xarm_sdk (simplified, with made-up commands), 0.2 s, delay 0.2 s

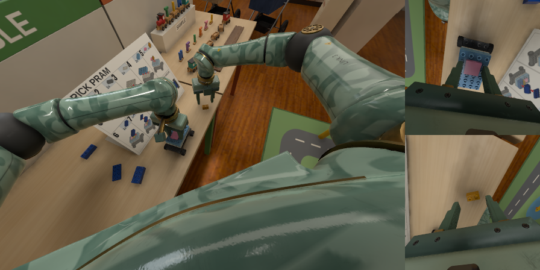R 542 -211 56, -1 0 -100, -20 -98 0, 55. L 395 -21 93, 0 0 -100, 66 75 0, 41. Base. Camera 120 -25 555, 44 -18 -88, -38 -93 0
right.set_servo_cartesian([542.5, -211.1, 56.2, 179.8, 0.3, -11.5])
right.set_gripper_position(426)
left.set_servo_cartesian([395.4, -20.9, 93.0, -179.9, -0.2, 138.7])
left.set_gripper_position(314)
base.move(0.0, 0.0, 0.0)

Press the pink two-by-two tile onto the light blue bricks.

right.set_servo_cartesian([542.4, -211.1, 56.4, 179.8, 0.3, -11.5])
left.set_servo_cartesian([394.9, -20.5, 94.0, -179.9, -0.3, 138.7])
left.set_gripper_position(354)
base.move(0.2, 0.0, 0.0)
